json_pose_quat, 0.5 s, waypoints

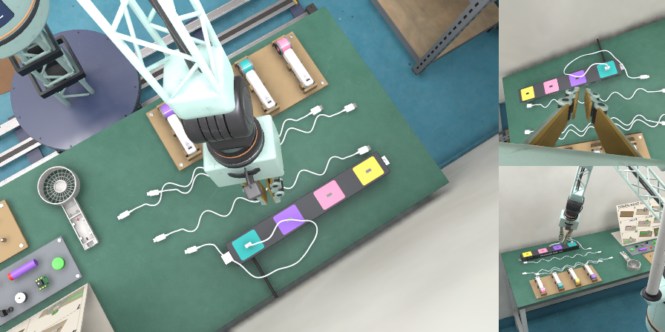R 791 345 136, 31 11 -94, -38 -90 -23, 15. Base. Camera 870 241 1024, -17 11 -98, 52 86 1
{"arm": {"position": [0.791, 0.345, 0.136], "rotation": [0.088, -0.963, 0.208, -0.144], "gripper": 0.015}, "base": [0.000, 0.000, 0.000]}

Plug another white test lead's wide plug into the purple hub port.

{"arm": {"position": [0.788, 0.447, 0.144], "rotation": [0.221, -0.889, 0.400, 0.016]}}
